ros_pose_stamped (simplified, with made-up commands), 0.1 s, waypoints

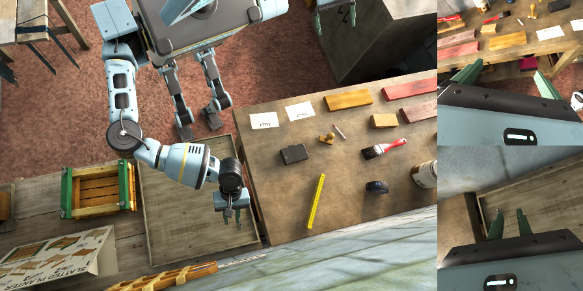R 718 -163 66, 55 -19 -81, -32 -95 0, 28. L 255 520 183, 81 -11 -58, -39 -84 -39, 110. Base. Camera 730 -250 964, -28 17 -94, 44 90 3
right_pose: {position: {x: 0.7179, y: -0.1632, z: 0.0664}, orientation: {x: 0.939, y: -0.155, z: 0.304, w: 0.050}}
right_gripper: {position: 0.0275}
left_pose: {position: {x: 0.2546, y: 0.5202, z: 0.1829}, orientation: {x: -0.845, y: 0.273, z: -0.453, w: 0.082}}
left_gripper: {position: 0.1100}
base: {forward: 0.0000, left: 0.0000, turn_left: 0.000}

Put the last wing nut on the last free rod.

right_pose: {position: {x: 0.7312, y: -0.1446, z: 0.0621}, orientation: {x: 0.938, y: -0.101, z: 0.329, w: 0.034}}
left_pose: {position: {x: 0.2546, y: 0.5201, z: 0.1830}, orientation: {x: -0.844, y: 0.274, z: -0.453, w: 0.082}}
base: {forward: 0.0003, left: 0.0003, turn_left: 0.000}
